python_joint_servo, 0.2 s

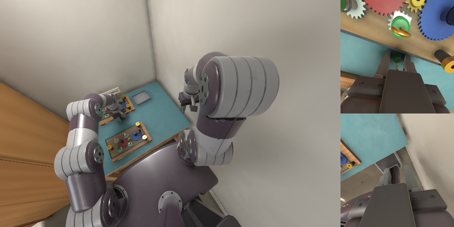R joints 31 -19 22 130 0 46 -13, 243 -301 248, 0 0 -100, -31 -95 1, 36. L joints -17 59 17 62 1 42 26, 546 41 16, 0 -1 -100, 17 -98 1, 36. Torso joints 703. Base. Camera 0 -38 764, 44 -28 -85, -54 -84 0
right.servo_j([0.546, -0.326, 0.387, 2.270, -0.008, 0.811, -0.227])
right.gripper.move(0.036)
left.servo_j([-0.291, 1.021, 0.290, 1.090, 0.013, 0.736, 0.456])
left.gripper.move(0.036)
torso.move(0.703)
base.move(0.000, 0.000, 0.000)

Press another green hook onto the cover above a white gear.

right.servo_j([0.546, -0.325, 0.387, 2.269, -0.008, 0.811, -0.227])
left.servo_j([-0.291, 1.021, 0.291, 1.091, 0.013, 0.733, 0.455])
